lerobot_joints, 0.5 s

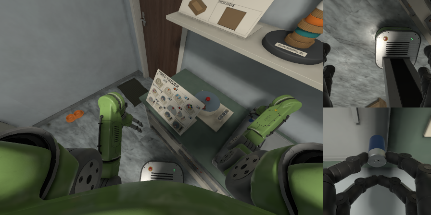R joints 48 24 16 71 145 111 51, 479 -632 115, 24 -24 -94, 70 72 0, 19, tips 18 -17 145, 18 18 146, -18 5 142, -18 -5 142. L joints 3 -64 90 91 109 160 -164, 325 211 180, 0 0 -100, 0 -100 0, 126, tips 18 74 147, 18 -74 147, -18 -74 147, -18 74 147. Torso joints 749. Base. Camera 101 2 781, 53 3 -85, 6 -100 0
{"right_j1.pos": 47.9, "right_j2.pos": 24.0, "right_j3.pos": 16.3, "right_j4.pos": 70.7, "right_j5.pos": 145.2, "right_j6.pos": 110.8, "right_j7.pos": 50.5, "right_grip.pos": 15, "right_thumb_x.pos": 18.1, "right_thumb_y.pos": -17.3, "right_thumb_z.pos": 145.5, "right_index_x.pos": 18.4, "right_index_y.pos": 17.5, "right_index_z.pos": 145.8, "right_middle_x.pos": -18.4, "right_middle_y.pos": 5.4, "right_middle_z.pos": 141.8, "right_ring_x.pos": -18.4, "right_ring_y.pos": -5.0, "right_ring_z.pos": 141.8, "left_j1.pos": 3.4, "left_j2.pos": -63.6, "left_j3.pos": 89.8, "left_j4.pos": 90.7, "left_j5.pos": 109.5, "left_j6.pos": 159.8, "left_j7.pos": -163.9, "left_grip.pos": 100, "left_thumb_x.pos": 18.4, "left_thumb_y.pos": 74.0, "left_thumb_z.pos": 146.6, "left_index_x.pos": 18.4, "left_index_y.pos": -74.1, "left_index_z.pos": 146.5, "left_middle_x.pos": -18.4, "left_middle_y.pos": -74.1, "left_middle_z.pos": 146.5, "left_ring_x.pos": -18.4, "left_ring_y.pos": 74.1, "left_ring_z.pos": 146.5, "t1.pos": 749.2, "forward.pos": 0.0, "left.pos": 0.0, "turn_left.pos": 0.0}

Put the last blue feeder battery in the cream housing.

{"right_j1.pos": 38.6, "right_j2.pos": 23.9, "right_j3.pos": 18.5, "right_j4.pos": 71.3, "right_j5.pos": 144.0, "right_j6.pos": 115.0, "right_j7.pos": 46.4, "right_grip.pos": 3, "right_thumb_x.pos": 18.1, "right_thumb_y.pos": 4.4, "right_thumb_z.pos": 135.6, "right_index_x.pos": 18.4, "right_index_y.pos": -14.5, "right_index_z.pos": 129.8, "right_middle_x.pos": -18.4, "right_middle_y.pos": -11.5, "right_middle_z.pos": 132.2, "right_ring_x.pos": -18.4, "right_ring_y.pos": 11.8, "right_ring_z.pos": 132.2, "left_j1.pos": 3.3, "left_j2.pos": -63.7, "left_j3.pos": 89.8, "left_j4.pos": 90.9, "left_j5.pos": 109.5, "left_j6.pos": 159.8, "left_j7.pos": -163.8, "left_grip.pos": 100, "left_thumb_x.pos": 18.4, "left_thumb_y.pos": 74.0, "left_thumb_z.pos": 146.6, "left_index_x.pos": 18.4, "left_index_y.pos": -74.1, "left_index_z.pos": 146.5, "left_middle_x.pos": -18.4, "left_middle_y.pos": -74.1, "left_middle_z.pos": 146.5, "left_ring_x.pos": -18.4, "left_ring_y.pos": 74.1, "left_ring_z.pos": 146.5, "t1.pos": 749.2, "forward.pos": 0.1, "left.pos": 0.1, "turn_left.pos": 0.0}
